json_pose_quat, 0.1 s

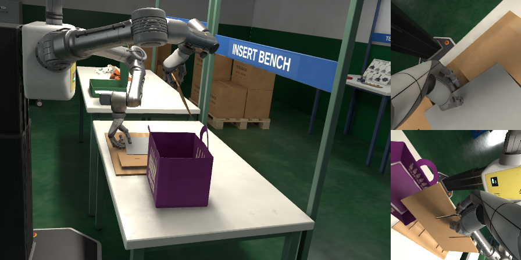R 536 -138 411, 30 49 -82, -93 -3 -36, 0, tips 17 42 134, 26 58 135, 6 57 135, -11 47 60. L 371 165 36, 63 -1 -78, 78 -1 63, 22, tips 15 -30 134, 26 -70 135, 6 -68 134, -11 -43 71. Base. Camera 211 -1639 689, 26 92 -29, 97 -24 10
{"right": {"position": [0.536, -0.138, 0.411], "rotation": [0.297, -0.716, 0.629, 0.053], "gripper": 0.000, "thumb": [0.017, 0.042, 0.134], "index": [0.026, 0.058, 0.135], "middle": [0.006, 0.057, 0.135], "ring": [-0.011, 0.047, 0.060]}, "left": {"position": [0.371, 0.165, 0.036], "rotation": [0.238, 0.670, 0.663, 0.233], "gripper": 0.022, "thumb": [0.015, -0.030, 0.134], "index": [0.026, -0.070, 0.135], "middle": [0.006, -0.068, 0.134], "ring": [-0.011, -0.043, 0.071]}, "base": [0.000, 0.000, 0.000]}

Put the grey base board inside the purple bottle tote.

{"right": {"position": [0.537, -0.139, 0.411], "thumb": [0.014, 0.061, 0.126], "index": [0.024, 0.051, 0.132], "middle": [0.006, 0.052, 0.132], "ring": [-0.011, 0.046, 0.060]}, "left": {"position": [0.386, 0.165, 0.033], "rotation": [0.240, 0.669, 0.663, 0.235], "gripper": 0.024, "thumb": [0.015, -0.031, 0.134], "middle": [0.007, -0.071, 0.135], "ring": [-0.011, -0.044, 0.071]}}
